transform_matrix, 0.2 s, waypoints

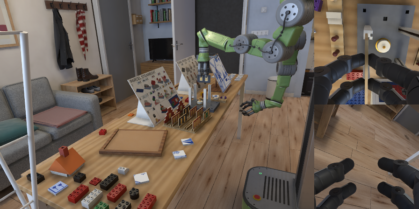R 322 -364 636, 88 -22 -42, 5 -84 55, 29, tips 18 -23 147, 18 22 147, -18 22 147, -18 -22 147. L 543 -55 968, -1 0 -100, 0 100 0, 0, tips 19 6 146, 18 -8 146, -18 -7 146, -18 7 146. Base. Camera 130 1302 1278, 47 -81 -34, -87 -48 -7
right matrix: 0.471 0.051 0.881 0.322 0.502 -0.837 -0.220 -0.364 0.725 0.545 -0.420 0.636; gripper: 0.029; thumb: 0.018 -0.023 0.147; index: 0.018 0.022 0.147; middle: -0.018 0.022 0.147; ring: -0.018 -0.022 0.147
left matrix: -1.000 -0.003 -0.006 0.543 -0.003 1.000 0.003 -0.055 0.006 0.003 -1.000 0.968; gripper: 0.000; thumb: 0.019 0.006 0.146; index: 0.018 -0.008 0.146; middle: -0.018 -0.007 0.146; ring: -0.018 0.007 0.146
base: 0.000 0.000 0.000

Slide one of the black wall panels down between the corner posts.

right matrix: 0.468 0.055 0.882 0.321 0.510 -0.832 -0.218 -0.363 0.722 0.552 -0.417 0.636; gripper: 0.030; index: 0.018 0.023 0.147; middle: -0.018 0.023 0.147; ring: -0.018 -0.023 0.147
left matrix: -1.000 0.028 -0.008 0.553 0.028 1.000 0.004 -0.053 0.009 0.004 -1.000 0.961; thumb: 0.019 -0.009 0.137; index: 0.018 0.015 0.133; middle: -0.018 0.016 0.132; ring: -0.018 -0.015 0.133
